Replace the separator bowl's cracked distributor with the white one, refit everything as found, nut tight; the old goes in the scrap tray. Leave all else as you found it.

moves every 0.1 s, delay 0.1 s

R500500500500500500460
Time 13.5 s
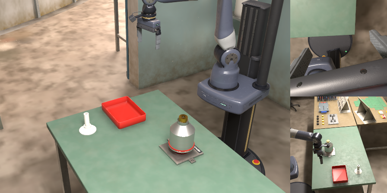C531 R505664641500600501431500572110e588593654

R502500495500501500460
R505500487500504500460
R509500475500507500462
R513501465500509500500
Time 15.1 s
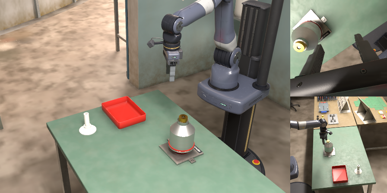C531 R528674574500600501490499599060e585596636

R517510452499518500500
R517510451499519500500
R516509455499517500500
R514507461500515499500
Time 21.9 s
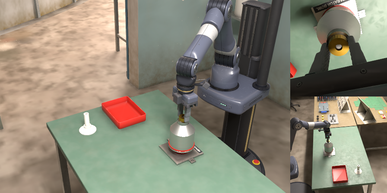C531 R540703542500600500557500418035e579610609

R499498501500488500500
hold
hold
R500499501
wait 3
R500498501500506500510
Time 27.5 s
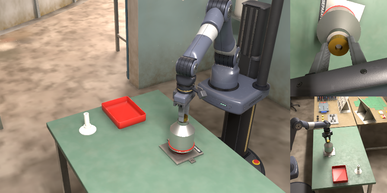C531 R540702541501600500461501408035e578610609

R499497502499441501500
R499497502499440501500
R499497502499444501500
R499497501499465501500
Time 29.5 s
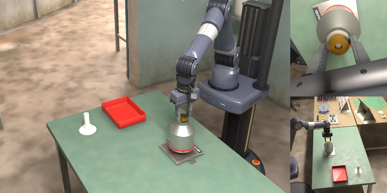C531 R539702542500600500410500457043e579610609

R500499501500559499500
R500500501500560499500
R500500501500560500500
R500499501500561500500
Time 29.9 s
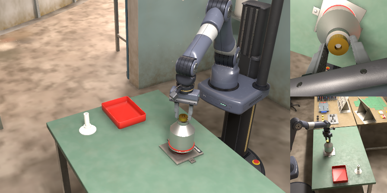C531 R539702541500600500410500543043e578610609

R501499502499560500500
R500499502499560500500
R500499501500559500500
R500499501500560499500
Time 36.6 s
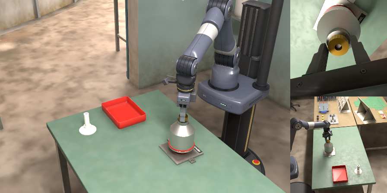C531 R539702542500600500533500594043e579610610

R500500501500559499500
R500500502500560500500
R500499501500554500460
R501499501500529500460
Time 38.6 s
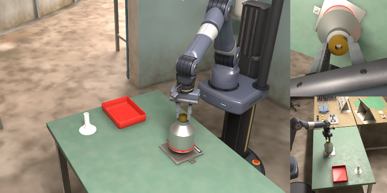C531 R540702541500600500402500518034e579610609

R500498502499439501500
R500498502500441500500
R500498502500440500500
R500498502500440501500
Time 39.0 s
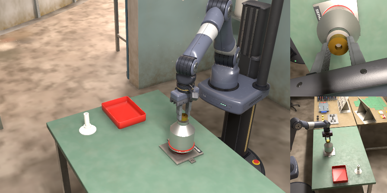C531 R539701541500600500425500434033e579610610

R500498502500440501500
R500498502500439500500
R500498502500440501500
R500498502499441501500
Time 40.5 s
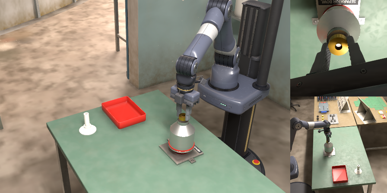C531 R539701541500600500573500432033e579610609

R500498502500516500500
R500498502499533500500
R500499501500548500500
R500500501500555500500
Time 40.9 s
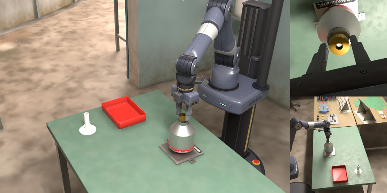C531 R539701542500600500552500415043e579609610

R500500501500556500500
R501499501500556500500
R501499501500556499500
R500500501500556499500
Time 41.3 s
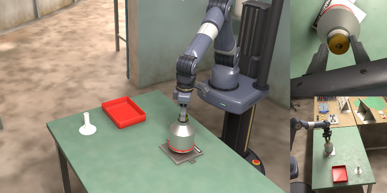C531 R539701542500600500472500404043e579609610

R499500501500557500500
R500499501500556500500
R501499501500556500500
R500499501500557500500
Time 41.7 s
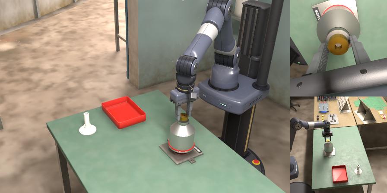C531 R539701542500600500410500457043e579610610

R500500501500556500500
R500500502499556499500
R500499502499557499500
R500499501500556500500
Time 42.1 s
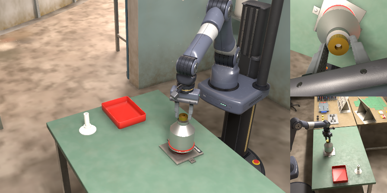C531 R539702542500600500408500540043e579610610

R500500501500556500500
R501500501500557499500
R500499501500551499460
R500499501500526500460
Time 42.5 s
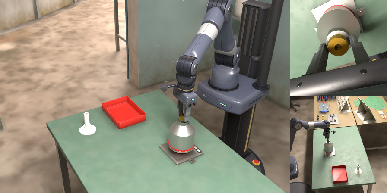C531 R540701542500600500469500595043e579610610

R500499501500497500462
R500499502500470500500
R500499502500452501500
R500498502500445501500
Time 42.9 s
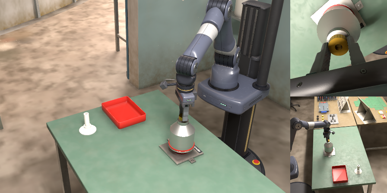C531 R540702541500600500473500596033e579610610

R500498502500443500500
R500498502500442500500
R500498502500443500500
R500498502500443500500
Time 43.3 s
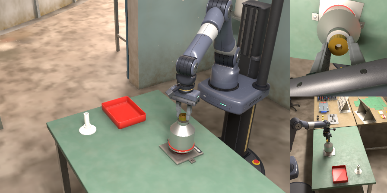C531 R540701541500600500410500545033e579610610

R500498502499443500500
R500498502499443500500
R500497502500443501500
R500497502500444501500
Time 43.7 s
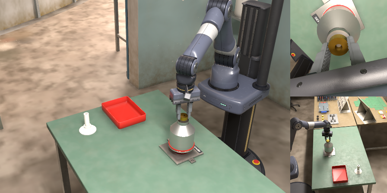C531 R540701541500600500408500462033e579610610

R500497502499443500500
R500497502499443500500
R500497502499443501500
R500497502499443501500
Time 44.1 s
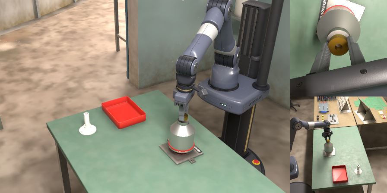C531 R540701541500600500467500406033e579610610

R500497502499443501500
R500496502499443501500
R500497501499447500500
R500499501500467500500
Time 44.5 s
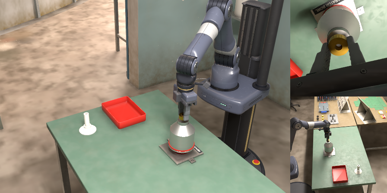C531 R540701542500600500549500413033e579609610

R500499501500487500500
hold
R500499501
R500498502500501500500
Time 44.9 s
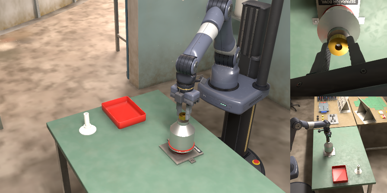C531 R540701542500600500573500431033e579609610

R499493505500504500500
R498488510500509500500
R496492522500517500500
R494501534500524500500
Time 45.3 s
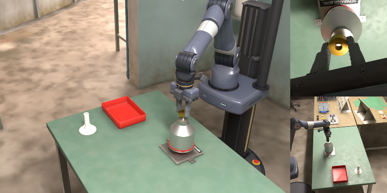C531 R539698544500600500566500425033e579608612

R492510542500531500500
R492517545500535500500
R491522546500537500500
R492523544501536500500
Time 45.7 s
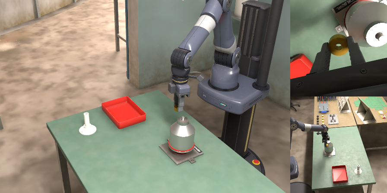C531 R536704562500600499523499403033e580603621

R492526542501536500500
R492528541500537500500
R493531539500537500500
R493533537500537500500
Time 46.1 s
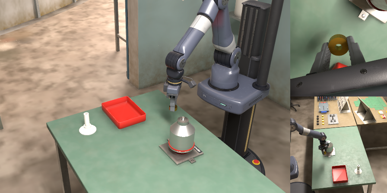C531 R532716580500600500469500405033e578602626

R493536533500536500500
R494539529500535500500
R496540523501532500500
R498536514501526500500
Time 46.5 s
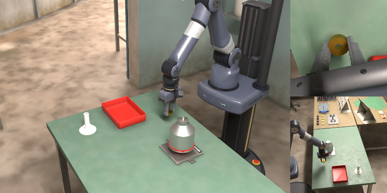C531 R529733594500600500424500435033e570605626

R499528507500517500500
R500518503500508500500
R501509501
R501503500500500500514
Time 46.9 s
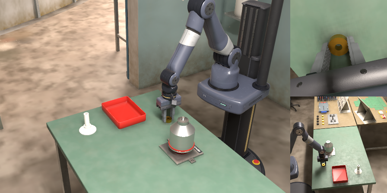C531 R529744596500600500412500453033e562611622

hold
hold
hold
hold
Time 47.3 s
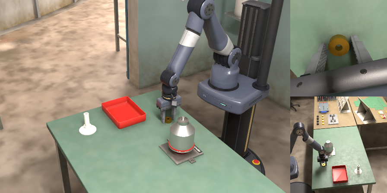C531 R529744596500600500412500452047e562611622

hold
hold
hold
R500499500
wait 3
R501492500
R501483499500502500514
R502476494500507500500
R503472487499512500500
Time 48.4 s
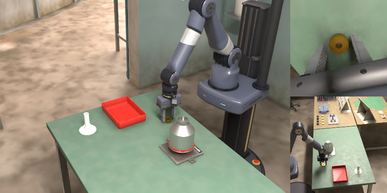C531 R529740596500600500412500453048e564609623

R505468477499516500500
R506465470500518500500
R507465466500518500500
R507466464500519500500
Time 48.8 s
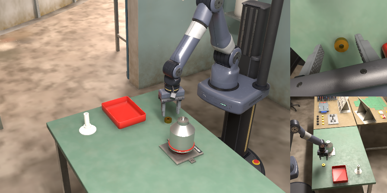C531 R531727586500600500403500474061e572604625

R508467463500520499500
R508468461500520499500
R508470461500519500500
R508472459499520500500
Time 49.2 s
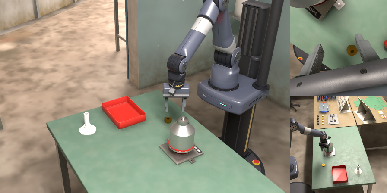C531 R534712570500600500400500503061e578603623

R508475459499520500500
R508477459500519499500
R508485463500517499500
R506494469499514500500
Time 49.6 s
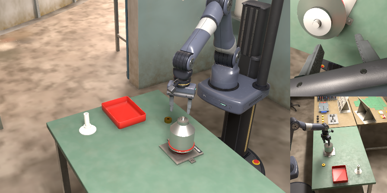C531 R538701552500600501405500532061e579606616

R504506480499511500500
R502516490500509500500
R501518497
R500513500499501500500
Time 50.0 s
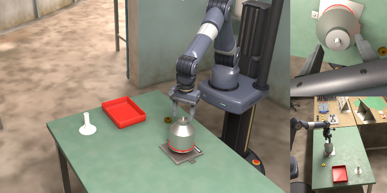C531 R540703542500600501413500549061e578610609

R500507502
R500502502
hold
R500499501
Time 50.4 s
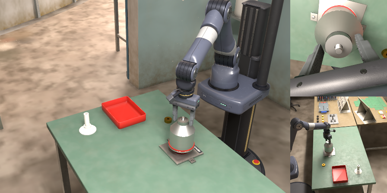C531 R540707541500600500413500550061e578611608

R500499501500500500460
R500499501500500500460
R500499501500500500460
R500499501500500500460
R500499501500500500460
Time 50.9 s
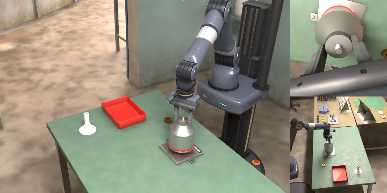C531 R540707541500600500413500550044e578611608

R500499501500500500490
R500498501500500500490
R500491501500500500490
R500480501
R501468501
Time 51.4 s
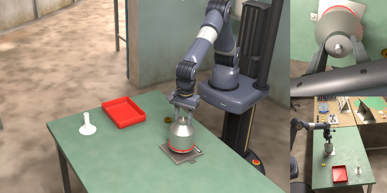C531 R540706541500600500413500550044e578611608

R501460501
R500456501
R500455501
R500456501
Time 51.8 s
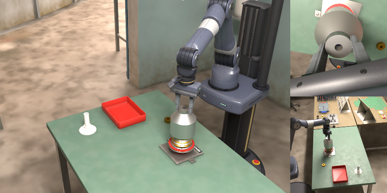C531 R540690541500600500413500550044e580608612

R501456501
R503460499499499500500
R508467496499498500500
R517481491500496500500
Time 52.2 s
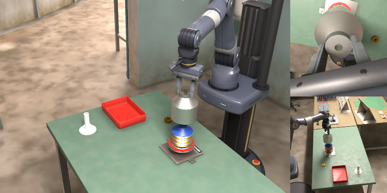C531 R540672541500600500413500549044e582605615

R526495486500493500500
R533510482500491500500
R537521480500491500500
R537528480500491500500
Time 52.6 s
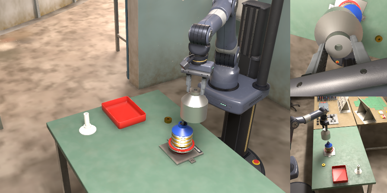C531 R551670535500600500409500541044e586606612

R535531480500492500500
R533533482500492500500
R532534483499492500500
R531536484499493499500
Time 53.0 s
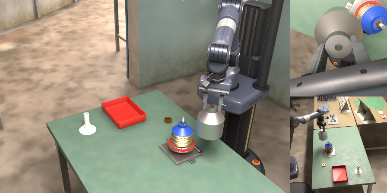C531 R566684525499600501404499529044e590609605

R529538484500494499500
R527540485500494500500
R524539487500495500500
R518536491500496500500
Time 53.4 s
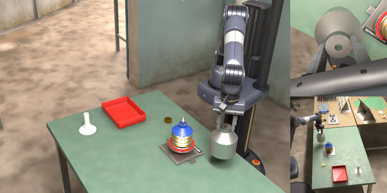C531 R579701518500600500402500519044e594615597

R512532494500497500500
R505524498
R502516501
R500507502
